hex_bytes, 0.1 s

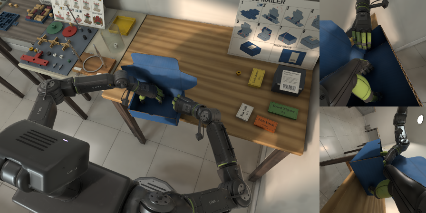R -23 952 526, -4 77 64, -96 -22 20, 5, tips 15 42 124, 21 61 123, 4 62 124, -12 63 121, -27 66 109. L -175 969 568, -1 100 5, -100 -1 3, 70, tips 15 -4 124, 23 -90 125, 4 -90 125, -12 -90 122, -26 -91 108. Base. Camera 1866, -12 87 48, 99 14 0

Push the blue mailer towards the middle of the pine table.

8027FB8008A37EE7FBFFF8008008008008008008008008008008008008008008008017FC8008008008003CC800800800800800800800800800800800800800800800800800800
